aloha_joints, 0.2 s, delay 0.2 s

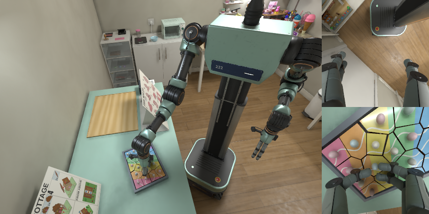R joints 33 2 48 2 -81 151, 577 -258 32, -1 0 -100, -89 -46 0, 10, tips 0 -16 130, 12 13 131, -12 8 129. L joints -46 6 135 6 -88 1, 174 243 84, -1 -3 -100, -100 7 0, 126, tips 0 75 145, 12 -74 147, -12 -74 147. Torso joints 869. Base. Camera 891 80 930, -60 -41 -69, -52 85 -5
[-0.811, 0.113, 2.357, 0.111, -1.544, 0.012, 1.00, 0.000, 0.075, 0.145, 0.012, -0.074, 0.147, -0.012, -0.074, 0.147, 0.576, 0.039, 0.835, 0.036, -1.417, 2.637, 0.08, 0.000, -0.016, 0.130, 0.012, 0.013, 0.131, -0.012, 0.008, 0.129, 0.869, 0.000, 0.000, 0.000]

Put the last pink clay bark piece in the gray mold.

[-0.810, 0.113, 2.357, 0.111, -1.545, 0.011, 1.00, 0.000, 0.075, 0.145, 0.012, -0.074, 0.147, -0.012, -0.074, 0.147, 0.572, -0.055, 1.121, -0.051, -1.691, 2.687, 0.40, 0.000, -0.034, 0.132, 0.012, 0.033, 0.132, -0.012, 0.033, 0.132, 0.869, 0.000, 0.000, -0.001]
